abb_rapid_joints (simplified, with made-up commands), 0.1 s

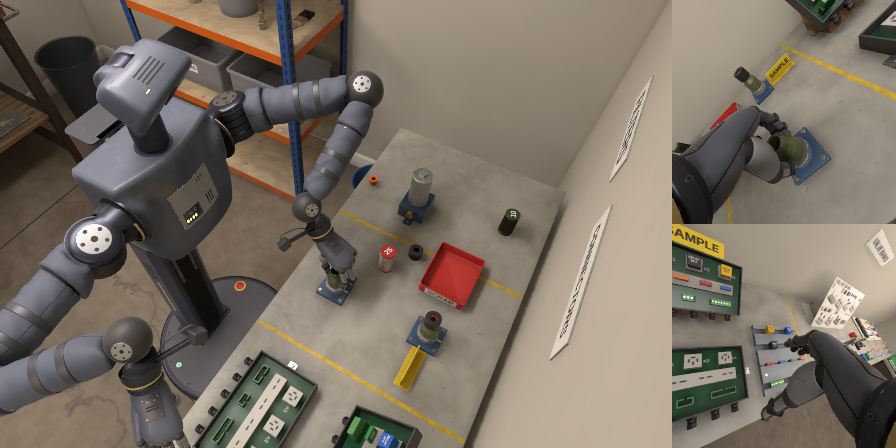R joints 67 89 -48 135 -114 99 -100, 402 -401 237, 0 0 -100, 77 -64 0, 96, tips 15 -12 123, 21 106 124, 4 106 125, -13 107 122, -28 104 102. L joints 106 34 -128 132 39 -63 105, 439 98 64, 0 0 -100, -98 19 0, 37, tips 15 -20 124, 24 -72 125, 7 -72 125, -10 -40 59, -21 -40 54. Torso joints 731. Base. Camera 738 -434 1141, -29 51 -81, 87 50 0
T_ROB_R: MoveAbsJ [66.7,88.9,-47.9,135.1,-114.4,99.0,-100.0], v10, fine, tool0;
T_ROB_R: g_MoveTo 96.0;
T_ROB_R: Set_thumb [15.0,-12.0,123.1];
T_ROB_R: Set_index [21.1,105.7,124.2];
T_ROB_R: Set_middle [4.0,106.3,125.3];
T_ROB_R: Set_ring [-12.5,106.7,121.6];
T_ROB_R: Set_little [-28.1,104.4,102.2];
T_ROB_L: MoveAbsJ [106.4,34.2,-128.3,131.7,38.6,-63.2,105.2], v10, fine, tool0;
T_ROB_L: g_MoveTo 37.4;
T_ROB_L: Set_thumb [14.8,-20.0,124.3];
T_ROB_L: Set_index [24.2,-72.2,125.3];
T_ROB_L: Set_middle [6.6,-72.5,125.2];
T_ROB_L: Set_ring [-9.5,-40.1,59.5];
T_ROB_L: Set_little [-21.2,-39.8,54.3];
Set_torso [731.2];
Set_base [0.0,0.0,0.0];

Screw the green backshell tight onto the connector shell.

T_ROB_R: MoveAbsJ [66.7,89.0,-47.9,135.0,-114.4,98.9,-100.1], v10, fine, tool0;
T_ROB_L: MoveAbsJ [112.3,38.7,-135.8,129.0,37.5,-38.7,81.7], v300, fine, tool0;
T_ROB_L: g_MoveTo 22.4;
T_ROB_L: Set_thumb [16.8,-41.9,119.3];
T_ROB_L: Set_index [22.8,-61.8,123.1];
T_ROB_L: Set_middle [6.4,-61.8,122.1];
T_ROB_L: Set_ring [-9.5,-41.1,56.5];
T_ROB_L: Set_little [-21.2,-40.8,52.3];
Set_base [-0.2,0.0,0.0];
